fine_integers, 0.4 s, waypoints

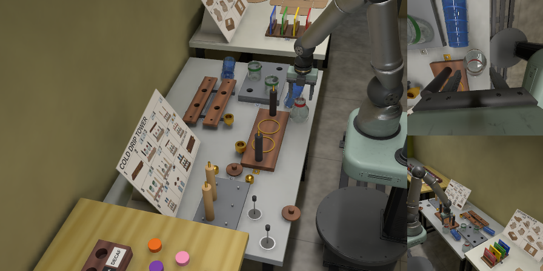R 331 -83 118, 0 0 -100, -100 0 0, 67. Camera 178 1348 1217, 28 -69 -67, -95 -30 -8
33148,-8287,11754,-22165,22227,-33,6675

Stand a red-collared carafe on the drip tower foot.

33190,-8323,8741,-22151,22229,-50,6675
